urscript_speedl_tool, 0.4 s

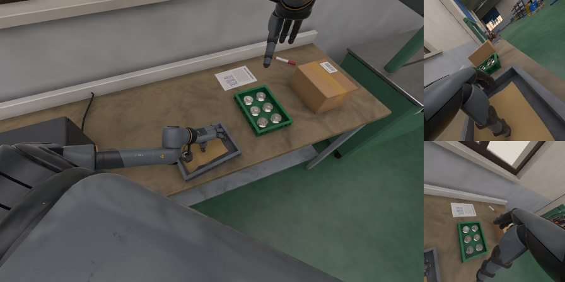R 159 279 445, 0 100 0, 41 0 91, 96, tips 17 -13 122, 29 106 123, 6 107 125, -18 107 121. L 8 688 397, 25 96 14, -84 29 -45, 89, tips 16 7 123, 28 -98 125, 6 -99 125, -17 -98 121. Camera 1545, 0 86 51, 100 0 0

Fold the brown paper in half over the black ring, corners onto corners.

speedl(in_tool([0.000, 0.000, 0.000, 0.00, 0.00, 0.00]), a=5) # right
rq_move(0) # right
set_thumb([0.000, 0.000, 0.000]) # right
set_index([0.000, 0.000, 0.000]) # right
set_middle([0.000, 0.000, 0.000]) # right
set_ring([0.000, 0.000, 0.000]) # right
speedl(in_tool([-0.001, -0.026, 0.008, 0.00, 0.00, 0.00]), a=5) # left
rq_move(32) # left
set_thumb([0.001, -0.005, 0.003]) # left
set_index([0.000, 0.000, 0.000]) # left
set_middle([0.000, 0.000, 0.000]) # left
set_ring([0.000, 0.000, 0.000]) # left
